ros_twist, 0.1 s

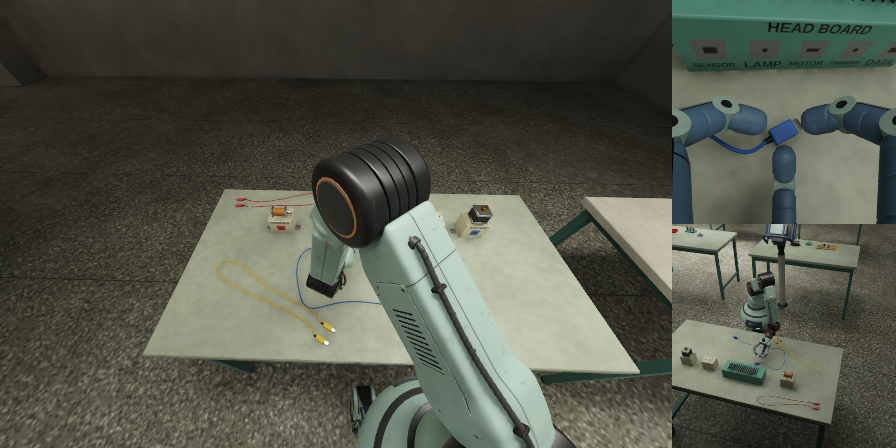R 476 181 73, 77 -24 -59, -45 -86 -24, 28, tips 0 -22 133, 19 11 133, -18 11 133. Base. Camera 45 211 735, 62 1 -78, 1 -100 0

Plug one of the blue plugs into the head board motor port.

twist: {linear: {x: -0.014, y: 0.028, z: -0.005}, angular: {x: -0.27, y: 0.31, z: -0.26}}
gripper: {position: 0.027}
thumb: {thumb_x: 0.000, thumb_y: 0.000, thumb_z: 0.000}
index: {index_x: 0.000, index_y: 0.000, index_z: 0.000}
middle: {middle_x: 0.000, middle_y: 0.000, middle_z: 0.000}
cmd_vel: {linear: {x: 0.000, y: 0.000}, angular: {z: 0.00}}
